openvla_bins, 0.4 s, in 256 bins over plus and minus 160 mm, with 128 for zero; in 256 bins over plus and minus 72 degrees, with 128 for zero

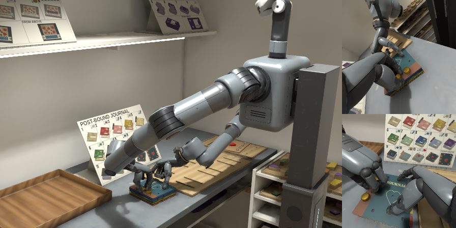R -58 290 1763, -39 91 -13, -66 -18 73, 55, tips 19 -3 123, 28 94 125, 6 44 74, -13 41 65. L -114 305 1697, 1 95 31, -73 22 -65, 9, tips 18 -37 122, 25 -61 123, 6 -64 123, -13 -40 64. Base. Camera 806, 3 -96 -27

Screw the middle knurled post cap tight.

128 128 127 128 128 128 139 128 128 128 128 128 128 128 128 128 128 128 128 127 127 128 126 185 144 32 126 150 137 128 118 131 128 119 131 128 128 129 128 128 128
